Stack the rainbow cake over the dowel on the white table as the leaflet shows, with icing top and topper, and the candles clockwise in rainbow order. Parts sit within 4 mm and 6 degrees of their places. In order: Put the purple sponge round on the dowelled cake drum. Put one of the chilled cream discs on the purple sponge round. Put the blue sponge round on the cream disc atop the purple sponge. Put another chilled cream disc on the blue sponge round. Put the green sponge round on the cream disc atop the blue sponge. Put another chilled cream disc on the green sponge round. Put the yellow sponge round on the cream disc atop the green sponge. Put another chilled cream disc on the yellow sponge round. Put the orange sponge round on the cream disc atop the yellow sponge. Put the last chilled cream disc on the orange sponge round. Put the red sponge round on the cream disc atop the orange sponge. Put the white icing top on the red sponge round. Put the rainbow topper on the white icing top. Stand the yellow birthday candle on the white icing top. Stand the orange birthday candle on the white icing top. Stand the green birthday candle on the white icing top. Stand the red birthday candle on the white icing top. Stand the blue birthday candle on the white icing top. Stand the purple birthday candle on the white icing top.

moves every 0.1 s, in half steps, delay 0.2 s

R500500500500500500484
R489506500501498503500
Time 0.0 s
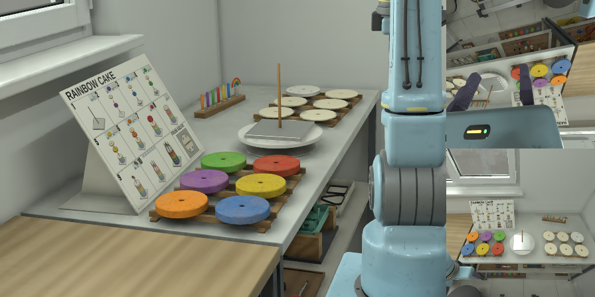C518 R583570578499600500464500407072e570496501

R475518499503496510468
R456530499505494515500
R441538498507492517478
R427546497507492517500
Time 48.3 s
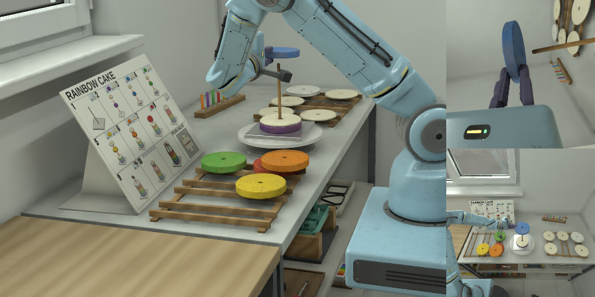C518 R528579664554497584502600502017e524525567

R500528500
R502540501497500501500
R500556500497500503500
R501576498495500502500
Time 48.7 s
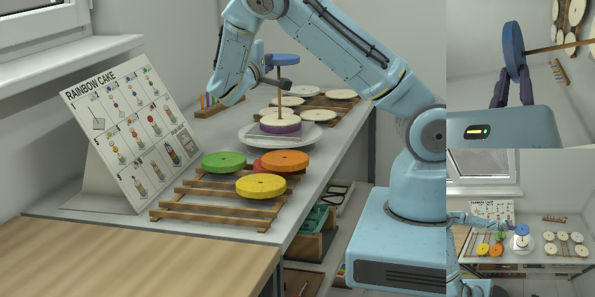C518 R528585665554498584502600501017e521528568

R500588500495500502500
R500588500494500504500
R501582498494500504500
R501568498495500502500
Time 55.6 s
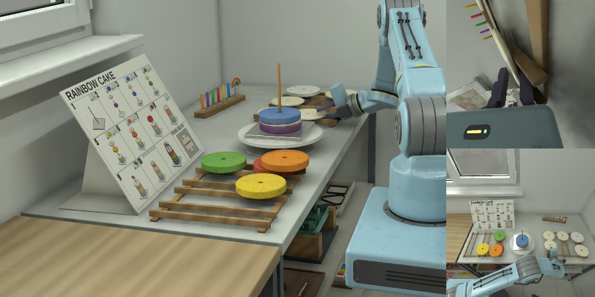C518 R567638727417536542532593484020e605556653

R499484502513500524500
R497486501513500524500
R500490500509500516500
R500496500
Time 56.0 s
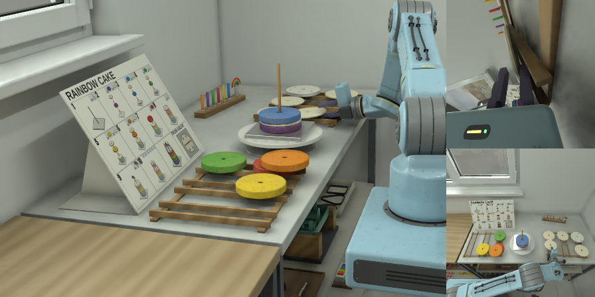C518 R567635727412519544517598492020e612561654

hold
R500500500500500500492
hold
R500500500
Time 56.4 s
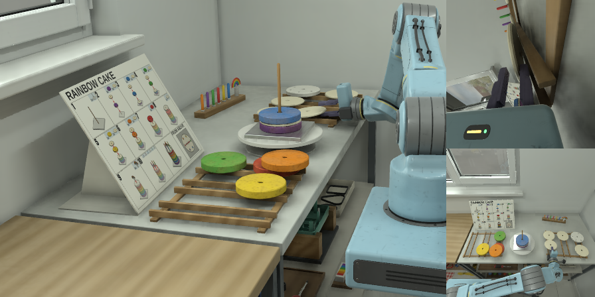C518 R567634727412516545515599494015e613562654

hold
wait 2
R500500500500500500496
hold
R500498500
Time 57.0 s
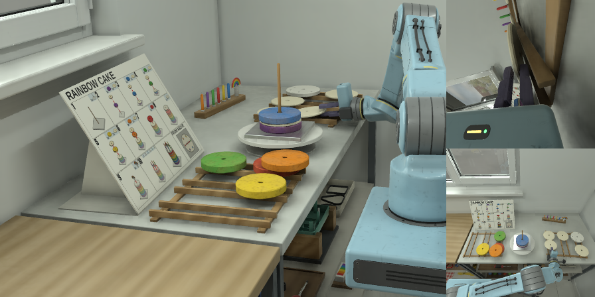C518 R567634727412516545515599494009e613562654

hold
hold
R500496500
R501490498499500502500
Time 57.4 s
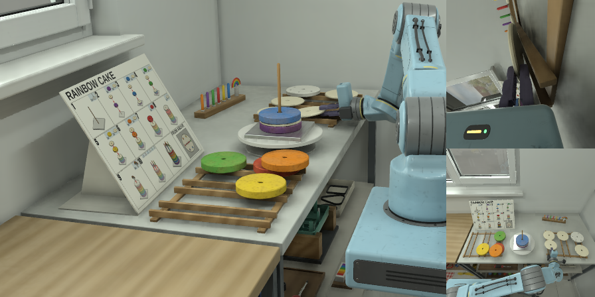C518 R567634727412516545515599494007e613562654

R503482497501498504500
R505472498504498508500
R504458499506500513500
R502446494507500515500
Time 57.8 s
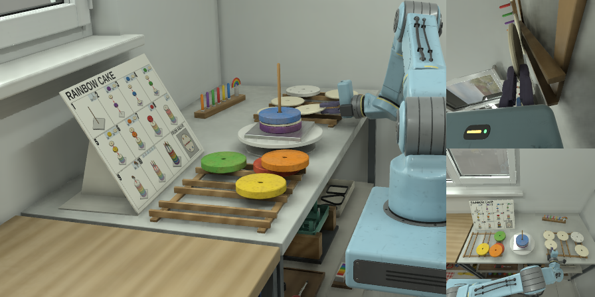C518 R568630727411513544512599495007e615560653

R499432480505498515500
R490422464502496513500
R482416451499492508500
R475418440498490506500
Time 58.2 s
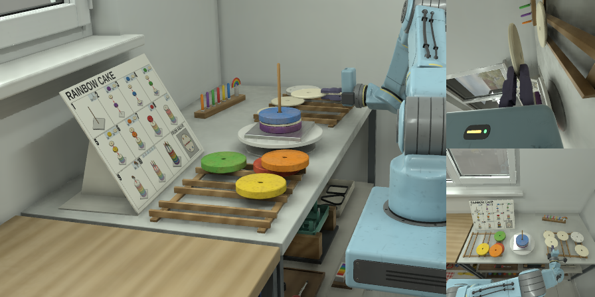C518 R567616723410502544501600498007e618552649

R471420434499490504500
R467426433498490499500
R464428429499490497500
R463432425498490499500
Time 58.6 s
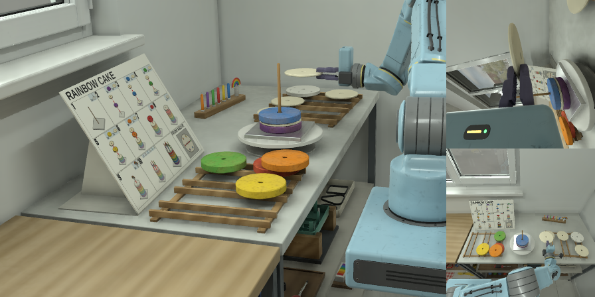C518 R560596707407501536499600497007e616535638

R462436422498490499500
R462442418501492498500
R459450413501492496500
R459462415501492496500
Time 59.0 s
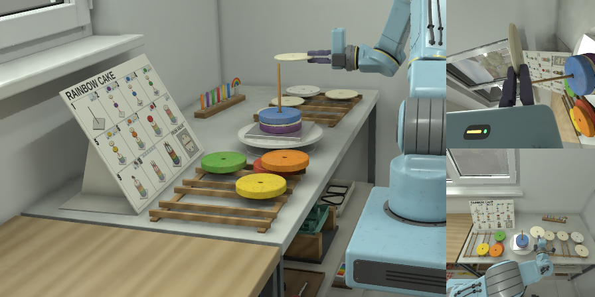C518 R551583689405502531501600497007e611520625

R464478423501492496500
R471492434501494496500
R477504453501496496500
R482508472503496497500
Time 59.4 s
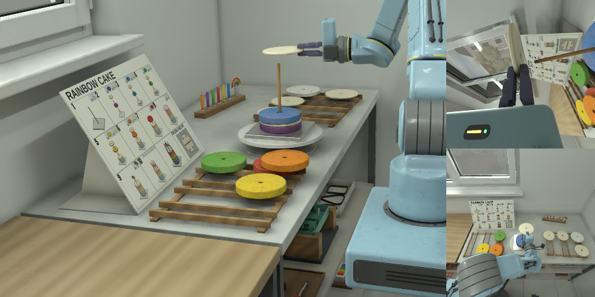C518 R545578675404504527504600498007e606511614

R491506488
hold
hold
R502496505
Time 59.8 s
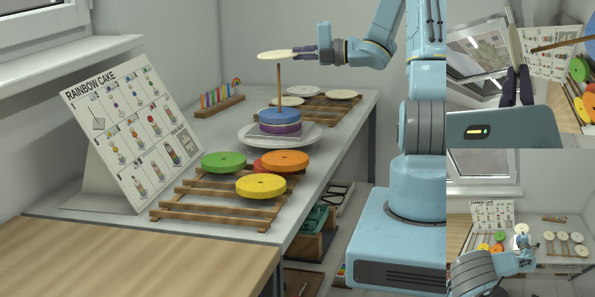C518 R542580671403505525505600499007e605510613

R505494508
R504502506
R501512503
R500518500e510510514
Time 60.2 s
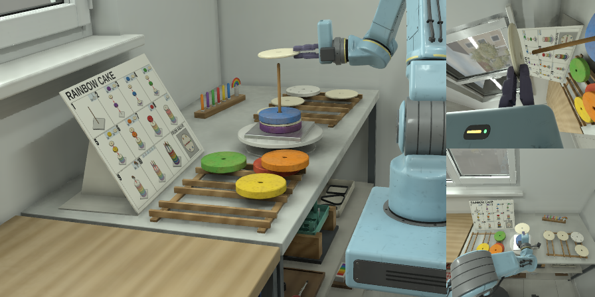C518 R543579672403505525505600499007e605511613

R500524500
R500534500499500497500
R500548500
R500562500499500496500
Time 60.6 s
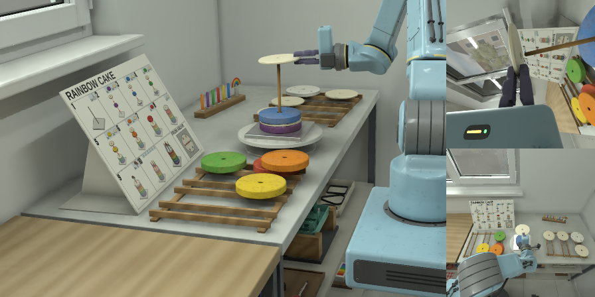C518 R543586672403506525506600499007e607513617

R501576503498500493500
R500576500
R500572500499502496500
R500562500498502495500
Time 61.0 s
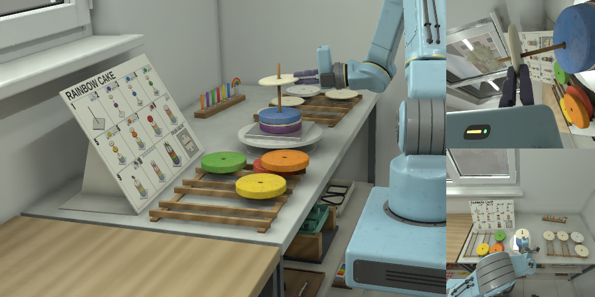C518 R543600672404510525509600498007e607521628

R500546500498500495500
R502532501
R502520501501500498511
R500510500
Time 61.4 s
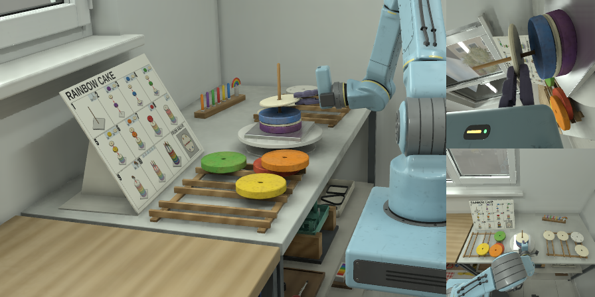C518 R543611672404513525513599497007e606528634

hold
hold
hold
hold
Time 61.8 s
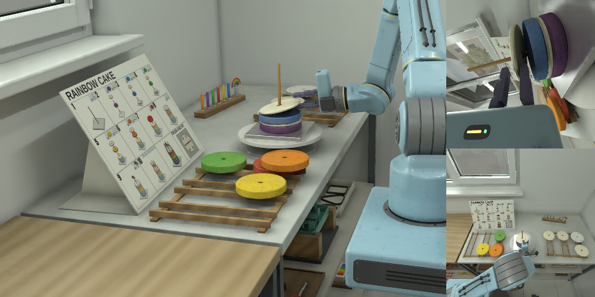C518 R543612672404514525513599497018e606529635

R509506499498500493500
R517512495496500488500
R524510494495500485500
R531504492496500482500
R538490488497500480500
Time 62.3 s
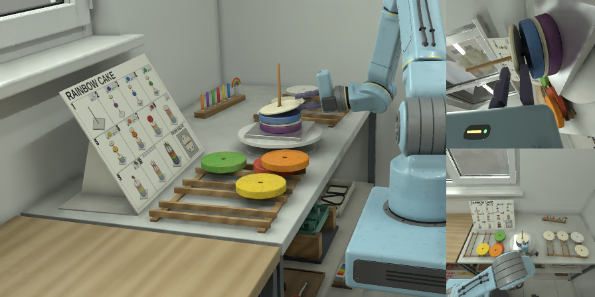C518 R546614672406521525521598494018e605526633

R543482488494500476516
R531476486489502471500
R512472483483504464525
R495472479481508459500
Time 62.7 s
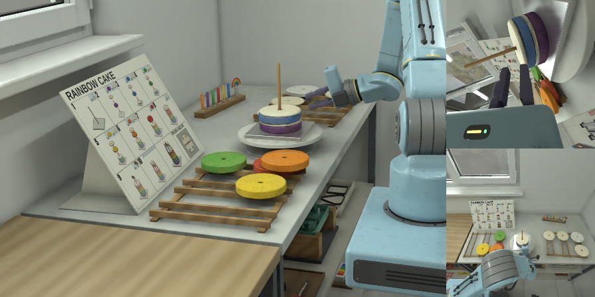C518 R554611669410536524535593490020e603516622

R484474475480512455500
R472476471483516453500
R464480470487520455500
R457488467492524459500
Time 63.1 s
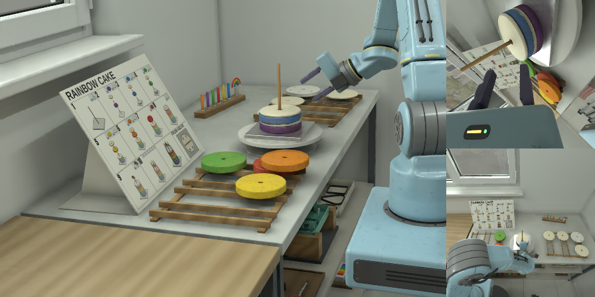C518 R551605663431568523563573472043e592505603

R449496464498528465500
R443504462503532474500
R442512462509532480500
R434520459514534486500
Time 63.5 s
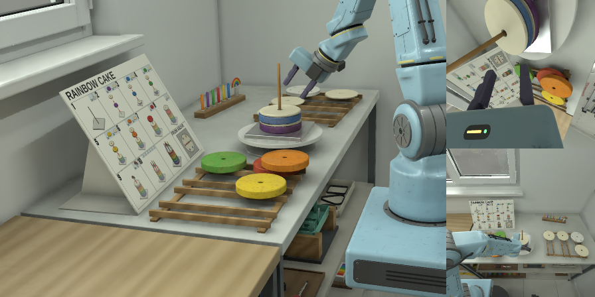C518 R540604656456584532572554456043e584500589

R427524456516538491500e449506488
R428528453514542497500e437512496
R427528450513544498500e430518500
R427530450513546500500e418526502
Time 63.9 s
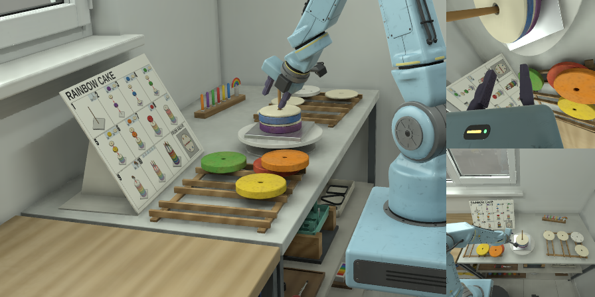C518 R525609646474583550561554442043e573501586

R425532447512548502500
R426530446513550505500
R429530444513550505500
R431530443512550507500
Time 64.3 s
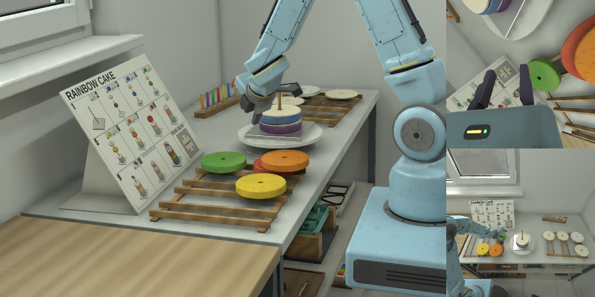C518 R509615635494577564536561430043e554508585

R435530444512548507500
R440528448512548509500
R444530450512546509500
R451530454514544509500
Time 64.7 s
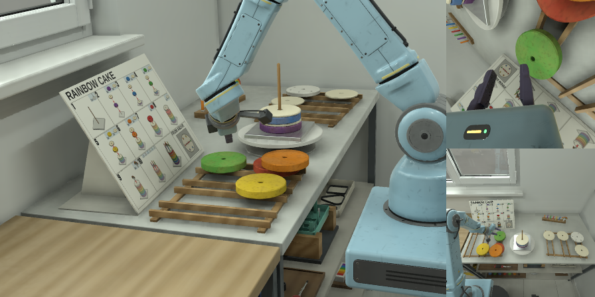C518 R496621624512571569509568428043e534519581

R456528458514542509500
R467524469510538508500
R476524478510534508500
R488520493509528505500
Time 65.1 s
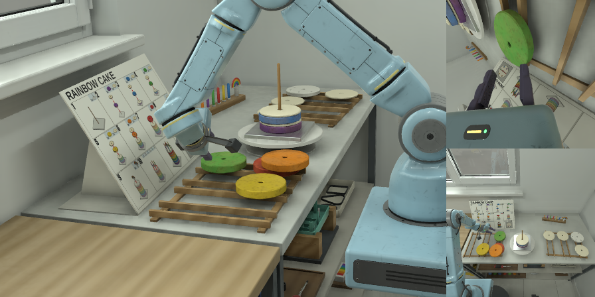C518 R484627614532566568478575438043e520531576

R499516504508522503500
R504510506504514501500
hold
hold
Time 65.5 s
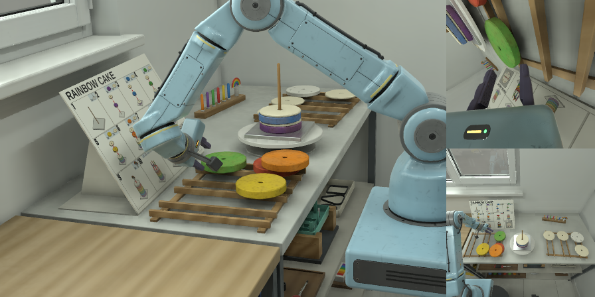C518 R483631613542563566467578447043e515537575

hold
R509512512
R518522521
R521530529
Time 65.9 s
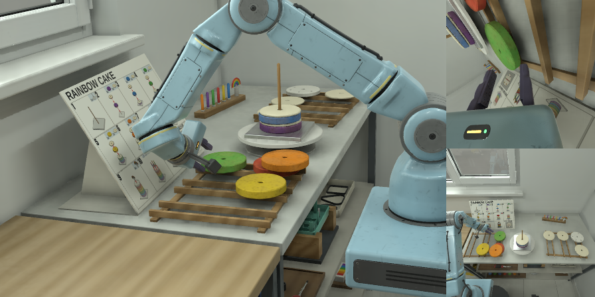C518 R483631613542563565466578447043e515537576

R521530531
R519526530
R515518524
R509510516
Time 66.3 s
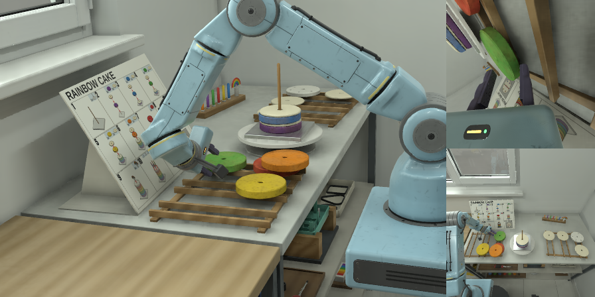C518 R488637620542563565466578447043e514540580

R505504508503500499500
R503496503509500493500
R501488503518500485500
R501486503521498482500
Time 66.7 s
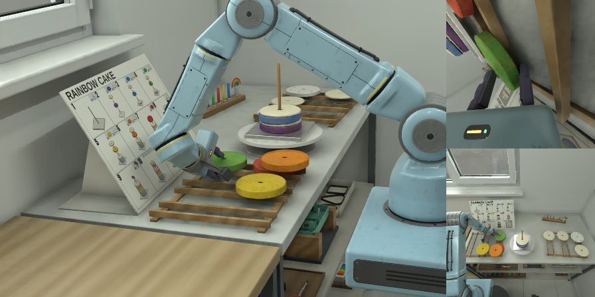C518 R490639623544560567468580449043e513541580

R501486503523498483500
R503486503523500483500
R501486503521498482500
R501486503522498480500
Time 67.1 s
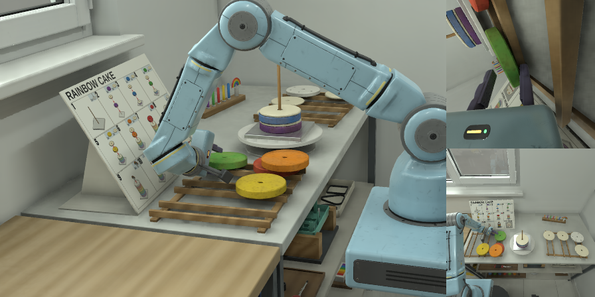C518 R490636624549544575478590462043e508546573

R501488503521498482500
R501492503514498490500
R500496500505500498500
hold
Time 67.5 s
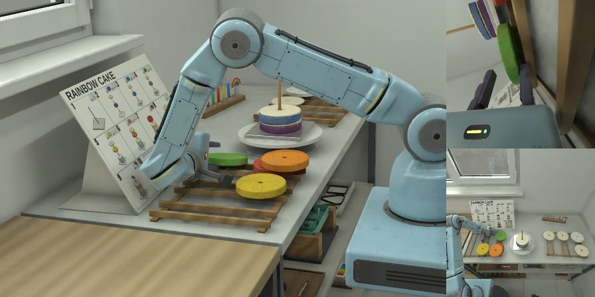C518 R491633624553525581491597476043e505552566

R500500500500500500480
hold
hold
hold
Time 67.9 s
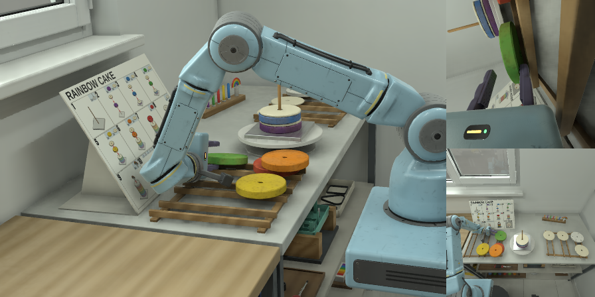C518 R491633624553524581491597477035e505552566

hold
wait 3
R500500500500500500496
hold
R500500500501500498495
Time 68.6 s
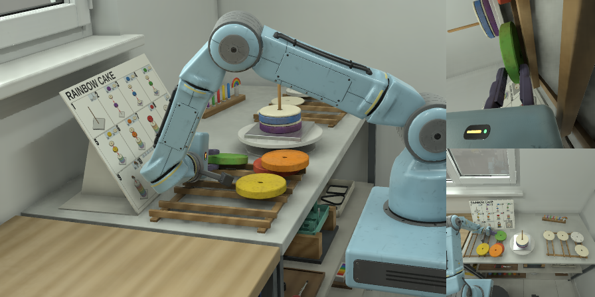C518 R491633624553524581491597477023e505552566

hold
R500498500500500500500
R500494500
R498488499
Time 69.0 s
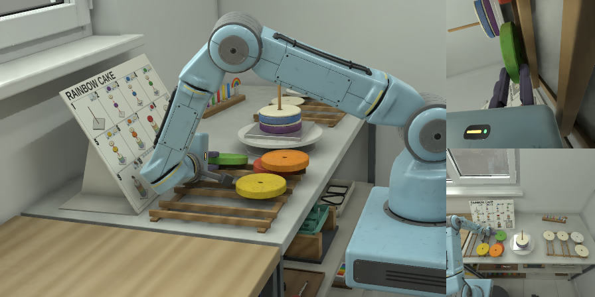C518 R491633624553524581492597477018e505552566

R497478497504500499500
R498466495510500497500
R498456495515500495500
R503444503517500493500
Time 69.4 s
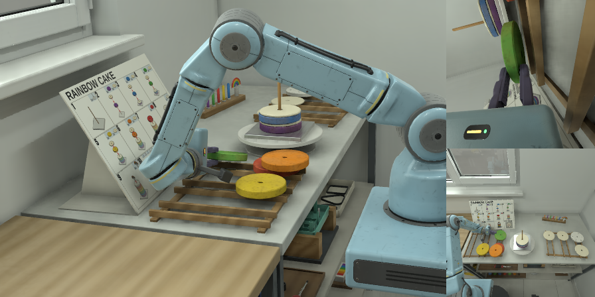C518 R490628624553521582493598480018e506550564

R512432515518500492500e516472486
R524424528515500493500
R532420539513500494500
R539420546512500496500
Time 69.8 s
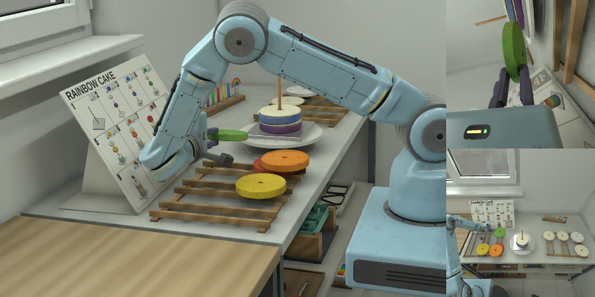C518 R494611628554507584498600493018e509544561

R544418554510500495500
R548424556508500496500
R553426560507502498500
R557430561506502500500
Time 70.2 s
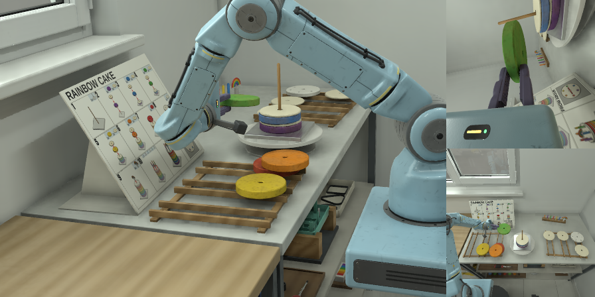C518 R502596638554501584501600499018e516533563

R558436562504502499500
R560444562
R562456565e544464537
R557472561497500501500
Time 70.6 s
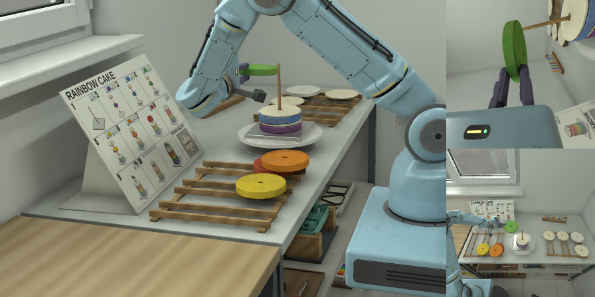C518 R515582651555498583501600502018e526523568

R550488556495500502500
R536498543495498502500
R524506528497498503500
R512508515497498503500
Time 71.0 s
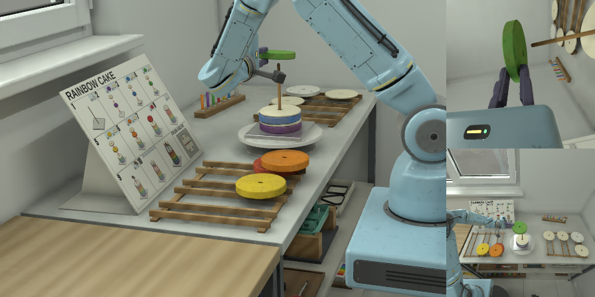C518 R527579664555502584499600498018e533519576

R504504506
hold
hold
hold
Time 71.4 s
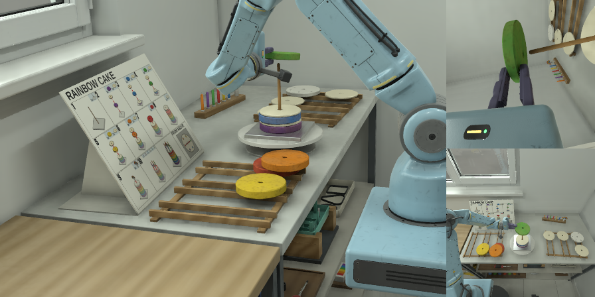C518 R528580665554504584498600497018e534518577

R500498500506500496500
R498496499511500493500
R496496499512498491500
R501496498512500491500
R503502499
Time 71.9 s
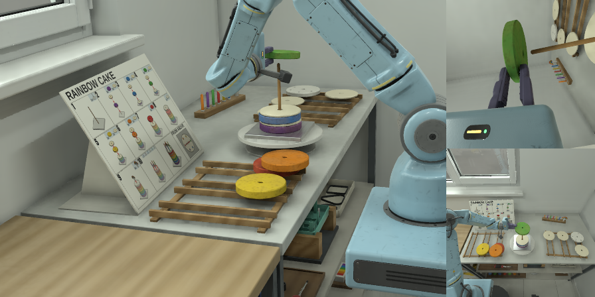C518 R527579665554496584502600503018e531520577

R500512500503500499500
R500518500
R500524500
R500534500497500501500
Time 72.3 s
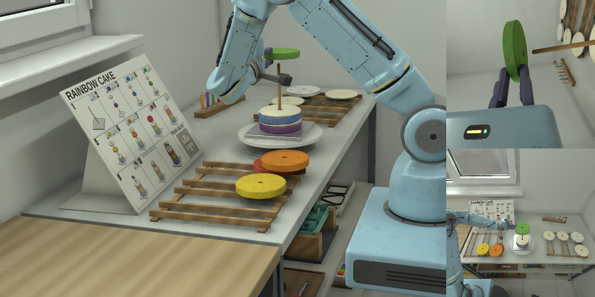C518 R528580665554492584504600506018e528523577

R500548500495500502500
R500562500495500502500
R500572500495500502500
R500574500494500504500
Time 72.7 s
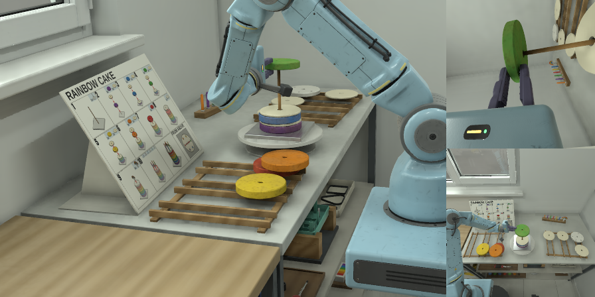C518 R528589665554495584503600504018e524528580

R501570498
R500558500497500503500
R500546500495500502500
R502532501
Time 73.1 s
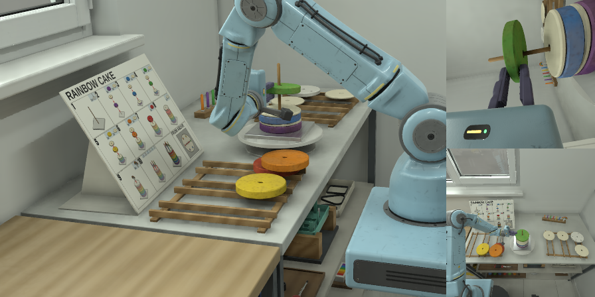C518 R528606665554499584501600501018e517536584

R500522500497500501510
hold
R500502500500500500500
hold
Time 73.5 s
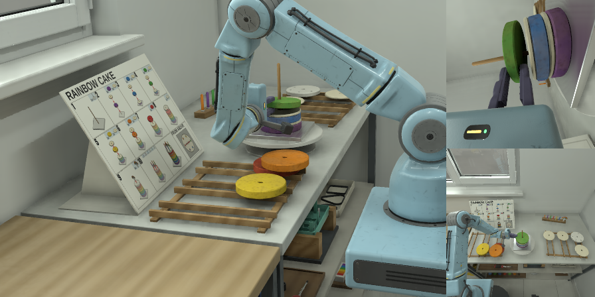C518 R528611665554501584500600499022e516539586

hold
hold
R495498492483500511500
R489498483469500521500e556436516
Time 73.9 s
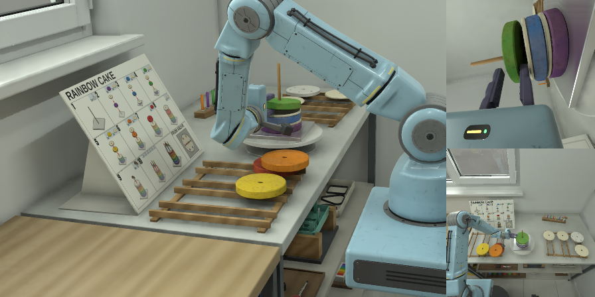C518 R527612665554503584499600497028e516539586

R489498479472500519500e551444512
R484500475478500513500
R478490467481500510500
R477478464481500512496
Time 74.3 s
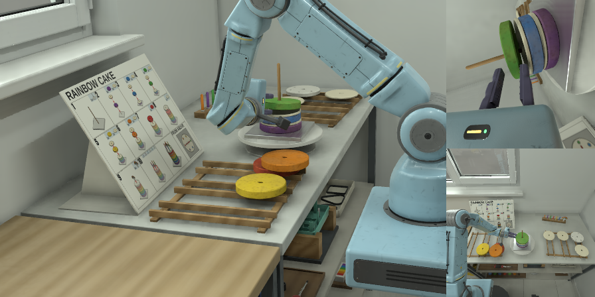C518 R524611659552527581486596477028e525529587

R477472477479496511500
R481468495477492511500
R486464516475488510500
R491462531475484510500
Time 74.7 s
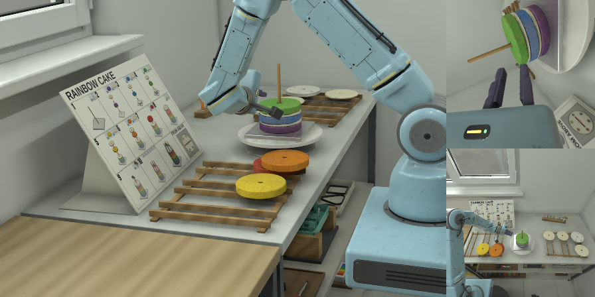C518 R519605656546544577479590461024e535519585

R497460548475480510500
R500460559477478511500
R503462567479476510500
R507464575481472510500
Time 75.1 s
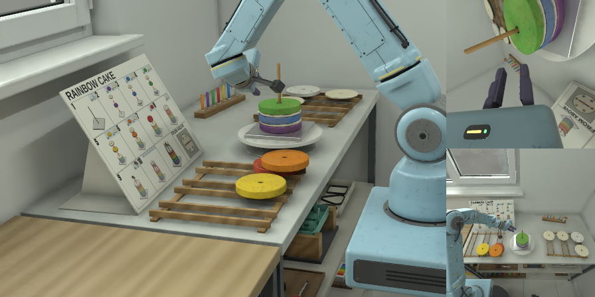C518 R519596667530561573480579442024e548512589

R512470579483470511500
R515476582486470510500
R517484581491470512500
R522492580494466511500
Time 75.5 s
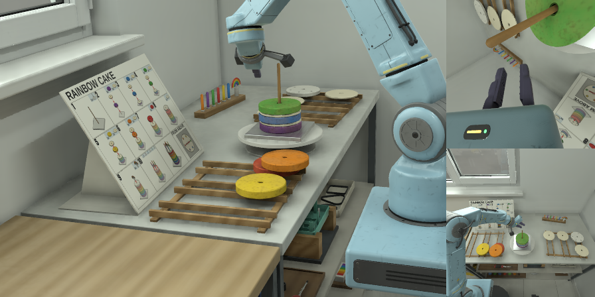C518 R521591684509571570489570430024e559509596

R528502580498466512500
R531512577500466511500
R534524572503464510500
R538536565505464510500
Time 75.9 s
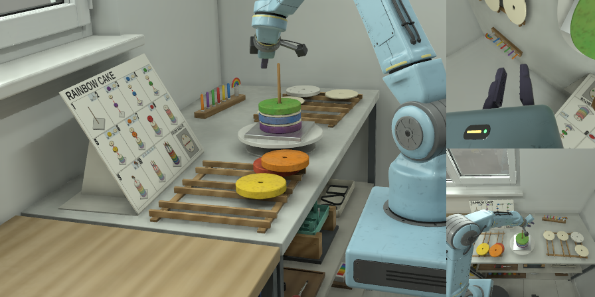C518 R527591700489572568500569428024e569510606

R542546560507462509500
R543554556508462507500
R544560550508462507500
R546562549509462505500
